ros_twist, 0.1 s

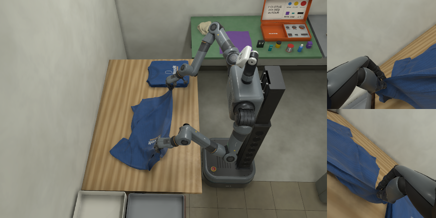R 519 -251 128, 6 1 -100, 100 3 6, 0, tips 15 37 124, 24 51 125, 6 50 126, -13 47 121. L 576 306 211, 32 1 -95, -95 -3 -32, 0, tips 16 -38 125, 24 -54 125, 6 -52 127, -13 -48 121. Base. Camera 443 1104 1758, 6 -58 -81, -100 -4 -5

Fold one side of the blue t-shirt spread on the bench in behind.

right_twist: {linear: {x: 0.084, y: 0.007, z: -0.031}, angular: {x: 0.01, y: 0.07, z: 0.00}}
right_gripper: {position: 0.000}
right_thumb: {thumb_x: 0.000, thumb_y: 0.000, thumb_z: 0.000}
right_index: {index_x: 0.000, index_y: 0.000, index_z: 0.000}
right_middle: {middle_x: 0.000, middle_y: 0.000, middle_z: 0.000}
right_ring: {ring_x: 0.000, ring_y: 0.000, ring_z: 0.000}
left_twist: {linear: {x: 0.015, y: -0.007, z: -0.026}, angular: {x: 0.00, y: 0.00, z: 0.00}}
left_gripper: {position: 0.000}
left_thumb: {thumb_x: 0.000, thumb_y: 0.000, thumb_z: 0.000}
left_index: {index_x: 0.000, index_y: 0.000, index_z: 0.000}
left_middle: {middle_x: 0.000, middle_y: 0.000, middle_z: 0.000}
left_ring: {ring_x: 0.000, ring_y: 0.000, ring_z: 0.000}
cmd_vel: {linear: {x: 0.000, y: 0.000}, angular: {z: 0.00}}
